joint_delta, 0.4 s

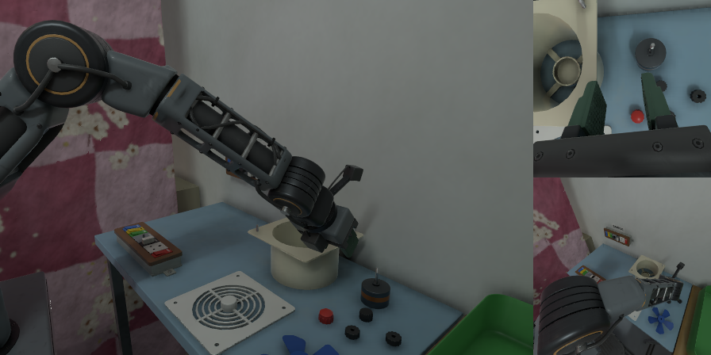R joints 23 37 90 59 29 96, 650 -166 944, 66 17 -73, 25 -97 0, 42. Torso joints 462. Base. Camera 207 -607 1242, 52 81 -27, 84 -55 -1

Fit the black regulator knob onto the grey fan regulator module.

R549661326502584414500 B500500500
